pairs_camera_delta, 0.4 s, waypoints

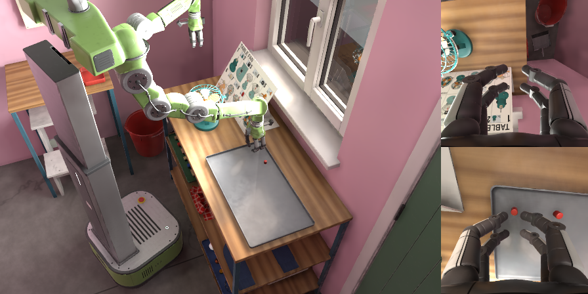R 163 -5 1967, 0 68 73, 47 65 -60, 20, tips 19 -18 146, 18 18 147, -18 17 146, -18 -18 147. L -126 -536 2107, 0 68 74, -26 -71 65, 23, tips 18 19 146, 18 -20 147, -18 -20 146, -18 19 146. Base. Camera 1486, 0 -68 -74

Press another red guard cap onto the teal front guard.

R: position x=-1 y=+14 z=+18 rotation rx=+0.1 ry=+1.7 rz=+1.6 grip=+1 thumb thumb_x=+0 thumb_y=+0 thumb_z=+0 index index_x=+0 index_y=+0 index_z=+0 middle middle_x=+0 middle_y=+0 middle_z=+0 ring ring_x=+0 ring_y=-1 ring_z=-1 | L: position x=+0 y=+0 z=+0 rotation rx=-0.1 ry=+0.0 rz=+0.0 thumb thumb_x=+0 thumb_y=-1 thumb_z=+0 index index_x=+0 index_y=-1 index_z=+0 middle middle_x=+0 middle_y=+0 middle_z=+0 | base forward=+0 left=+0 turn_left=+0.0
